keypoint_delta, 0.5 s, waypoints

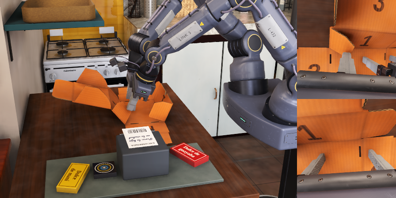R -70 524 1297, -17 98 -3, -16 0 99, 108. L -64 488 1161, -39 90 21, -8 -26 96, 0. Base. Camera 540, 0 37 93, 100 1 0

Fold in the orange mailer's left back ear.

R501517500504501497500500505 L514435482583513550506517452
